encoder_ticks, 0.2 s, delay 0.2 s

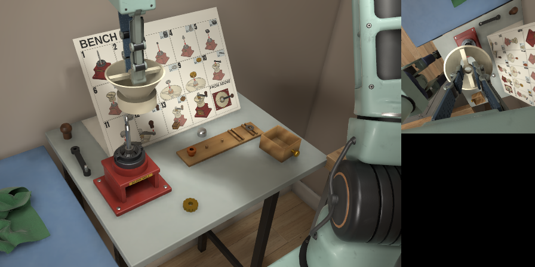R joints -143 -33 -102 89 -32 85 -41, 482 120 311, -1 -1 -100, 99 -13 -1, 25. Torso joints 424. Base. Camera -117 405 679, 63 -47 -62, -57 -82 5
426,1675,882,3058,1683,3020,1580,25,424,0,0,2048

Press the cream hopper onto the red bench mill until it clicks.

378,1629,876,3056,1638,3004,1532,15,424,0,0,2048
